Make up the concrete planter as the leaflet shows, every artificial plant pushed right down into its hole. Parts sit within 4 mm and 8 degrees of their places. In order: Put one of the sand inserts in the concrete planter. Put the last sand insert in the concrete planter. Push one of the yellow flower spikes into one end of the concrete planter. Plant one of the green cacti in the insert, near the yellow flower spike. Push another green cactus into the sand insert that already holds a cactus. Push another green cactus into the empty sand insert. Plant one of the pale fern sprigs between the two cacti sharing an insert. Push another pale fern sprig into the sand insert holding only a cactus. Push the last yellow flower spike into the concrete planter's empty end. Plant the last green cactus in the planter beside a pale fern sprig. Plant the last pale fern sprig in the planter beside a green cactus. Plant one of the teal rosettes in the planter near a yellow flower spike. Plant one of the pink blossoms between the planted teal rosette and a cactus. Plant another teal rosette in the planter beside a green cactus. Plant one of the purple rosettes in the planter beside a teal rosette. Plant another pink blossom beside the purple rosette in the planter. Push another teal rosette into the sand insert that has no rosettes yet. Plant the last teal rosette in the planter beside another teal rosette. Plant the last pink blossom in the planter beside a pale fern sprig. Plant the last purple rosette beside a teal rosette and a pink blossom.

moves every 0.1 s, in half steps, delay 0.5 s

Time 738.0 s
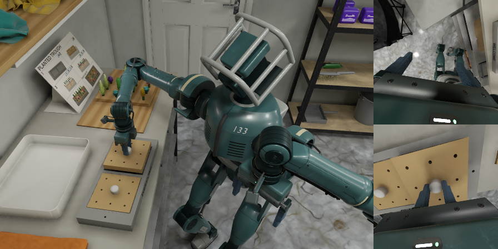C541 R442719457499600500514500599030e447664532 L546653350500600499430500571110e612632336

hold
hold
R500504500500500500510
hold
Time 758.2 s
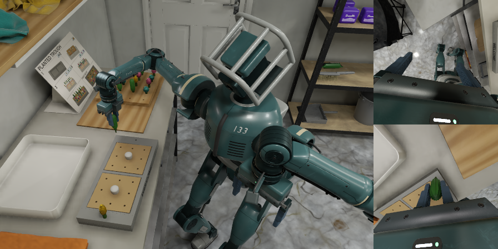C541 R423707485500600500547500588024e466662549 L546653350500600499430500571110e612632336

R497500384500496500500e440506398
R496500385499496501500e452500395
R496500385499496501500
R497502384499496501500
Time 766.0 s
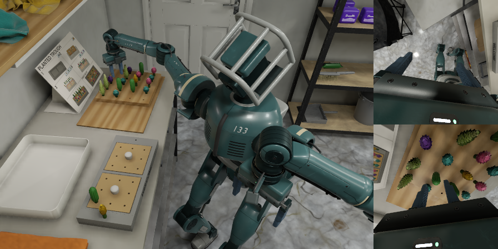C541 R409706585500600500577500563039e478659555 L546653350500600499430500571110e612632336

R501552499
R500538500
R500526500
R500516500
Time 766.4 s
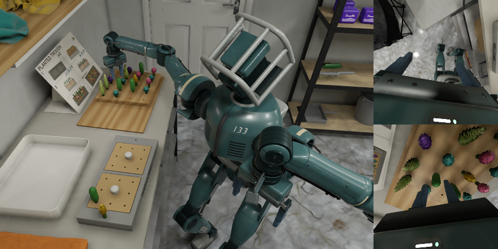C541 R410711585500600500577500563039e478661556 L546653350500600499430500571110e612632336

hold
hold
R500498500500500500460
hold
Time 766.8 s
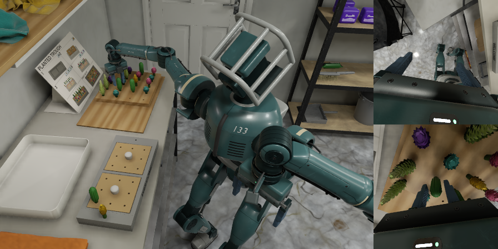C541 R410721585500600500577500563039e479663556 L546653350500600499430500571110e612632336

R500500500
hold
hold
hold
R500498500
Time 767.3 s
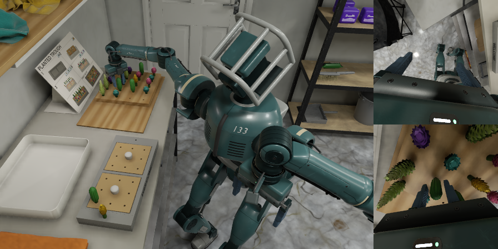C541 R410722585500600500577500563038e479664556 L546653350500600499430500571110e612632336

R500486500
R500468500
R500442497e500490500
R501424490500498500500
R503420466500496500500
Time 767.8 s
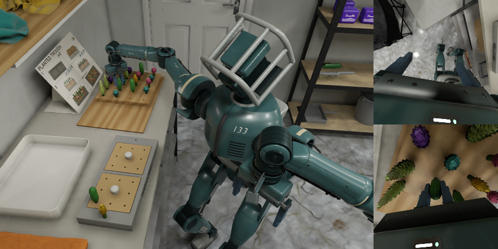C541 R410722585500600500577500563024e479664556 L546653350500600499430500571110e612632336

R504430439500494500500
R507456414500492500500
R510482397499492499500
R511500390499490499500e521508507
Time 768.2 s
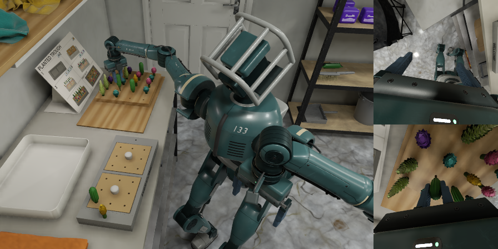C541 R410713585500600500577500563024e479662556 L546653350500600499430500571110e612632336

R510504388499490499500e513512504
R510506388499490499500
R510506385497490500500
R510508388497488500500
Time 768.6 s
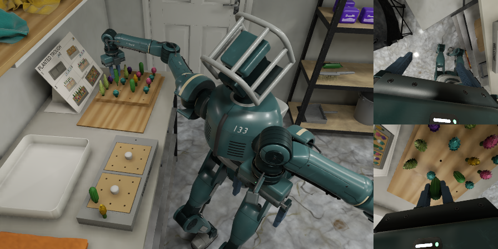C541 R411701571500600501574500567024e483658557 L546653350500600499430500571110e612632336

R510508388497488500500
R510508385499488499500e472510492
R511506387499488499500
R510506391499488499500
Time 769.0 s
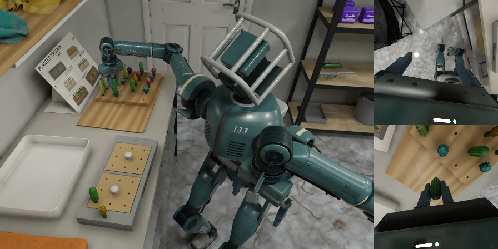C541 R413702548500600501569499572024e486659558 L546653350500600499430500571110e612632336

R511506390500486500500
R510506388500486500500
R510506391499488499500
R510506391497488500500
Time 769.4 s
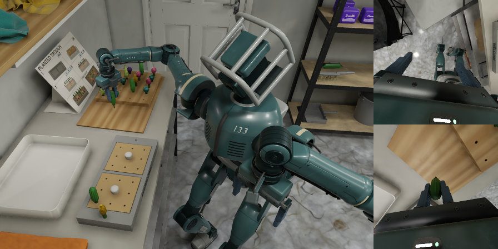C541 R415703525500600500563500578024e483660557 L546653350500600499430500571110e612632336

R510506388499488501500
R510506388500488500500
R510506391499488499500
R511506390499488499500
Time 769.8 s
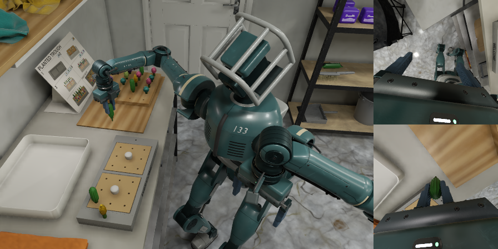C541 R417704502500600501556499583024e473660553 L546653350500600499430500571110e612632336

R511504390499490501500
R510504388499490501500
R510506388500490500500e440510412 Le500500500
R511508390500492500500
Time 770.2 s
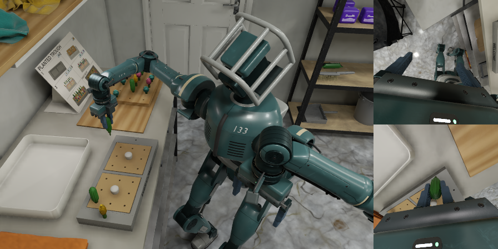C541 R419705479500600501548499588024e459662544 L546653350500600499430500571110e612632336

R510508394499494501500
R510512405499494501500
R508512418499494501500
R504512442
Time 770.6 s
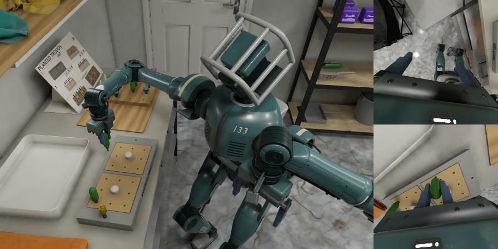C541 R421706455500600500541500591024e444665528 L546653350500600499430500571110e612632336

R503512466499498499500
R501508487
hold
R500500500
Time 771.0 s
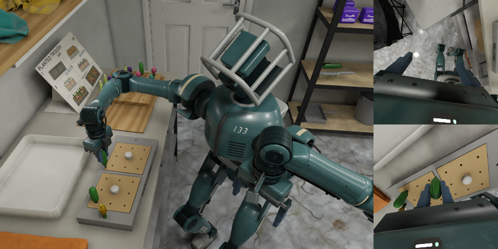C541 R423708434500600501537499593024e435667509 L546653350500600499430500571110e612632336

hold
R500502500
R501508501
R503514503501500501500
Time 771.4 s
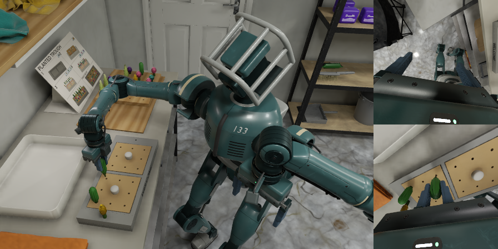C541 R424710428500600500536500593024e432669501 L546653350500600499430500571110e612632336

R501520501
R501522499
R500526500
R500528500
R500526500
R500520500
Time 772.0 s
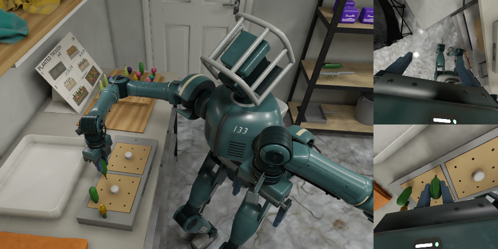C541 R424712428500600500536500593024e433669502 L546653350500600499430500571110e612632336

R500512500
hold
R500510500500500500500
hold
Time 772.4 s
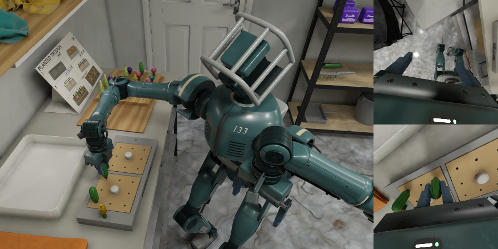C541 R424717428500600501536499593024e433671502 L546653350500600499430500571110e612632336

R500510500500500500510
hold
hold
hold
R500494500
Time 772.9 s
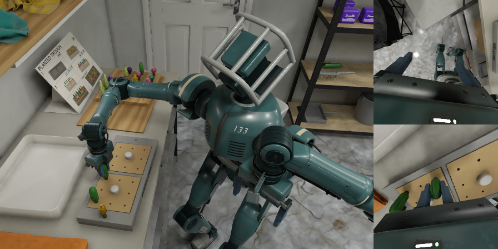C541 R424718428499600500536500593024e433671502 L546653350500600499430500571110e612632336

R500476500
R500454500
R499428501
R500416508500502500500
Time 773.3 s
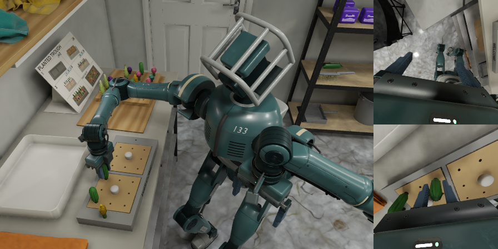C541 R424720428499600501535500593034e433672502 L546653350500600499430500571110e612632336

R501432533
R502460564500504500500
R502484592500506500500
R503496610500508500500
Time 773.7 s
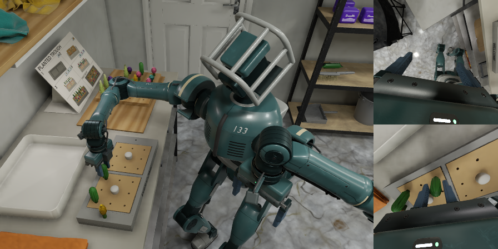C541 R424715428499600500536500593034e433670502 L546653350500600499430500571110e612632336

R504502617501508499500
R504502617501508499500
R503502616501510499500
R502502615500510500500
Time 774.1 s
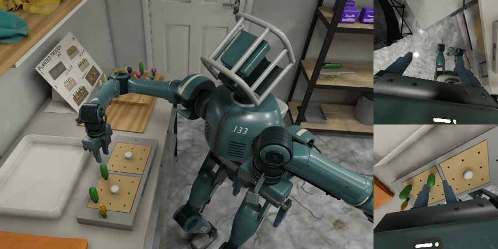C541 R424702435499600500537500593034e434666507 L546653349500600499430500571110e612632336

R502502617500510500500
R503502619501510499500e588496576
R503502616501512499500e589498564
R503502613500512500500e591494554
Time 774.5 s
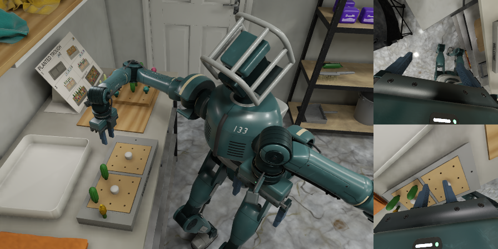C541 R425701458499600500542500591034e445664529 L546653350500600499430500571110e612632336

R503502616501512501500e591492545
R503500616503512500506e586496538
R503500616501512499500e576500528
R502502615500510500500e574500523
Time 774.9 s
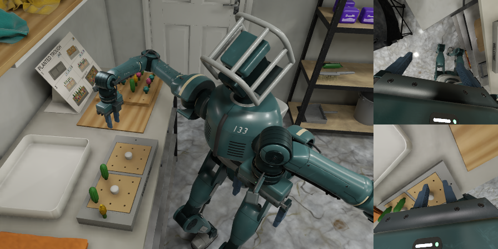C541 R426702483499600500549500587034e463662547 L546653350500600499430500571110e612632336

R502504617500510500500e569478515
R503502619501512499500
R503500616501512499500
R503502616501510501500
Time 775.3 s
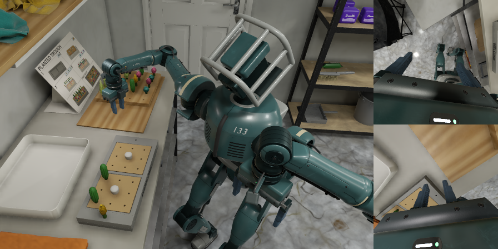C541 R426702507499600500556501583034e481661557 L546653350500600499430500571110e612633336

R503502616501510501500
R504502617500510500500
R502504615501508499500e510506501
R503506613503508500500
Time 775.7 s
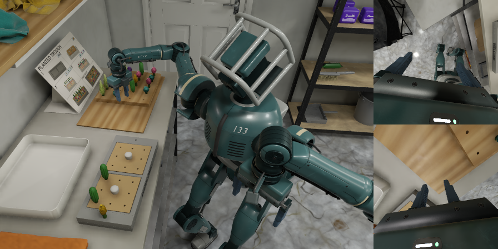C541 R427703531500600499563500578040e496658560 L546653350500600499430500571110e612632336

R503508605501506501500
R502508589501504501500
R500510562
R499512535501502499500
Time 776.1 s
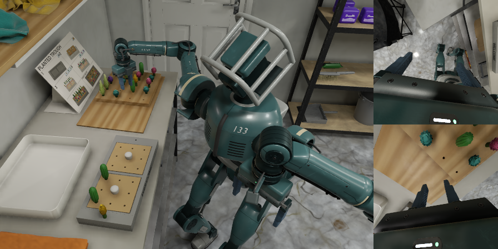C541 R428703556500600499568501573040e502657561 L546653350500600499430500571110e612632336

R499508516
hold
hold
hold
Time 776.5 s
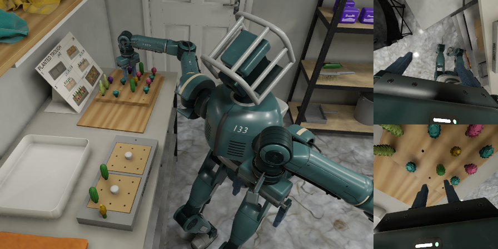C541 R429705578499600499571501570040e502658561 L546653350500600499430500571110e612632336

R500510500
R500524500
R499542501
R497554500e499526501
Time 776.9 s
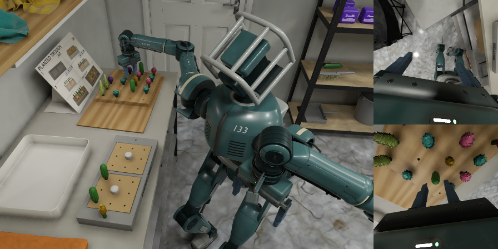C541 R429706583500600500572500570040e500658561 L546653350500600499430500571110e612632336

R499554499
R499546499
R500532500
R500520500
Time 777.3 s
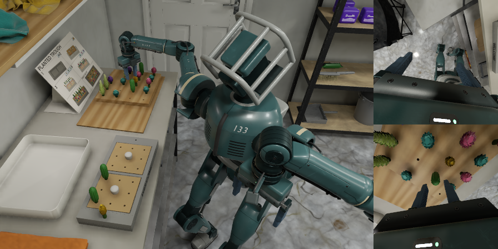C541 R429709583500600500572500570040e501658561 L546653350500600499430500571110e612632336

R500510500
hold
hold
R500500500500500500460
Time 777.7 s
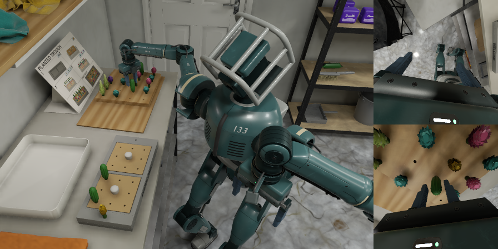C541 R428719582500600500572500569040e500663561 L546653350500600499430500571110e612632336

hold
hold
hold
hold
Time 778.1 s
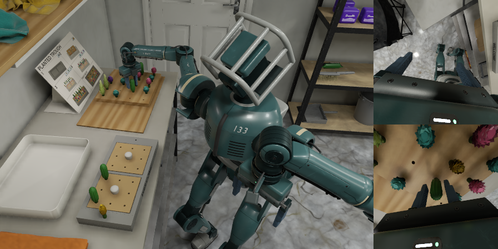C541 R428722582500600500572500570040e500664561 L546653350500600499430500571110e612632336

hold
R500498500
R500484500
R500464500
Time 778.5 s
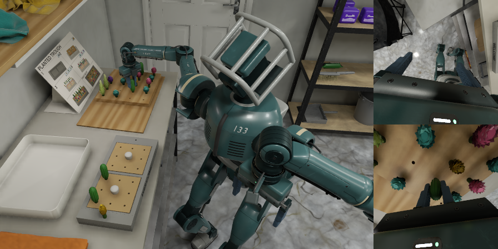C541 R428722582500600500572500570025e500664561 L546653350500600499430500571110e612632336

R501442496
R501432487500498500500e507480499
R504442459500496500500e514488500
R507462431500494500500
R508482404500492500500
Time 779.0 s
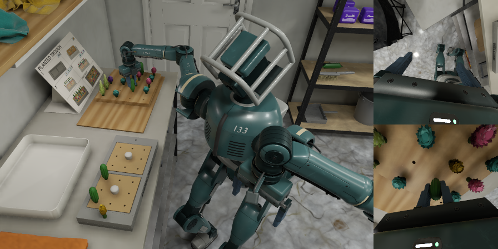C541 R428720583500600500572500570024e500663561 L546653350500600499430500571110e612632336

R510492391500490500500
R510496385497488500500
R508496384497486500500e497504500
R508496384499486499500e486508500
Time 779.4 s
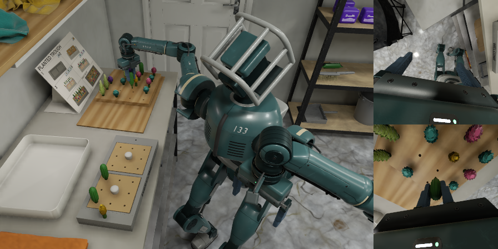C541 R429708577500600500571500571024e502659561 L546653350500600499430500571110e612632336

R508496381499486499500
R510496383497486500500
R510496383497484500500
R510496383499484499500e449504494
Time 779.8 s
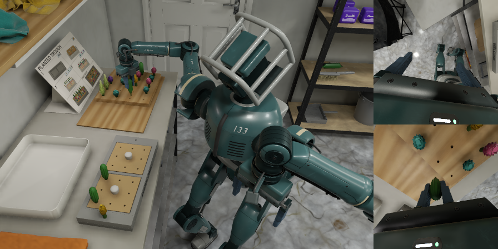C541 R431706555499600500565500576024e506658561 L546653350500600499430500571110e612632336

R510496383500484500500
R508496384500484500500
R510494383499484499500
R510494383497484500500
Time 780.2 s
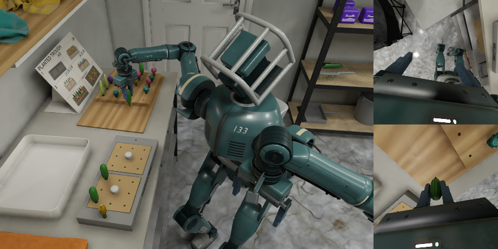C541 R433705531499600500557500582024e502658561 L546653350500600499430500571110e612632336

R510496383497484500500
R510496385500484500500
R510496385500484500500
R510496385500486500500
